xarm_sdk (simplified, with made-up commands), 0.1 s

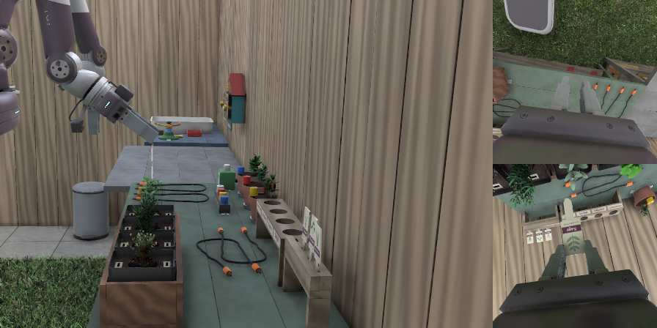R 464 -67 328, 80 1 -60, -1 100 1, 38. L 273 452 263, 0 1 -100, 0 100 1, 24. Base. Camera 510 -1255 495, 14 97 -19, 99 -13 4
right.set_servo_cartesian([464.0, -66.9, 327.7, 179.1, 52.9, 179.6])
right.set_gripper_position(340)
left.set_servo_cartesian([272.5, 452.1, 262.9, 179.6, -0.1, 179.9])
left.set_gripper_position(215)
base.move(0.0, 0.0, 0.0)

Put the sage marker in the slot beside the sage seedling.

right.set_servo_cartesian([428.9, -50.6, 325.0, 179.1, 52.7, 179.7])
right.set_gripper_position(327)
left.set_servo_cartesian([272.4, 452.0, 262.7, 179.6, 0.0, 179.9])
